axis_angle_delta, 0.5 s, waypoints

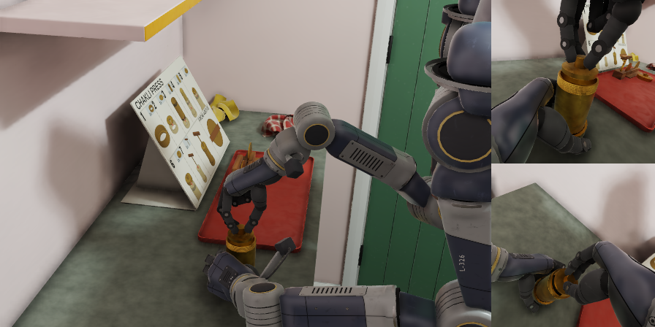R 430 60 936, 2 2 -100, 97 24 2, 9, tips 16 36 124, 24 59 125, 6 60 124, -10 43 56, -22 42 51. L 429 51 825, 1 -79 -61, -96 17 -23, 76, tips 15 -1 124, 21 -93 125, 4 -92 125, -12 -93 122, -27 -93 108. Base. Camera 121 926 1511, 30 -85 -44, -94 -35 3

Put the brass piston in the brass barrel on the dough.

right position: -0.1 0.0 -1.6; rotation: 0.84 -0.54 -0.01 1.4; gripper: 0.0; thumb: 0.2 1.4 -0.5; index: -0.1 -0.7 -0.3; middle: 0.0 -0.7 -0.3; ring: 0.0 -0.1 0.0; little: 0.1 -0.1 0.1
left position: 0.0 0.0 0.0; gripper: 7.6; thumb: 0.0 0.0 0.0; index: 0.0 0.0 0.0; middle: 0.0 0.0 0.0; ring: 0.0 0.0 0.0; little: 0.0 -0.2 0.0
